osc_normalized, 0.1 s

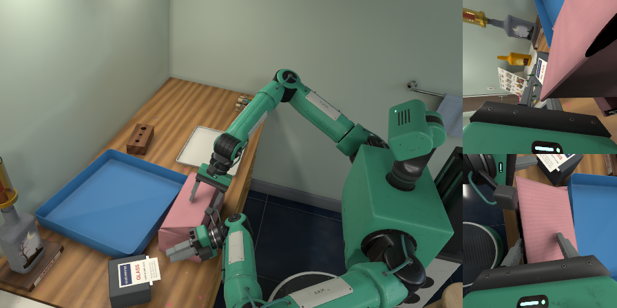R 610 24 146, 22 41 -89, 97 -4 23, 71. L 644 236 124, 83 43 -35, -31 -16 -94, 26. Base. Camera 452 813 995, 9 -78 -62, -97 -20 11

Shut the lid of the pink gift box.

[0.000, 0.000, 0.000, 0.000, 0.000, 0.000, -0.27, 0.000, 0.000, 0.000, 0.000, 0.000, 0.000, 0.53, 0.000, 0.000, 0.000]
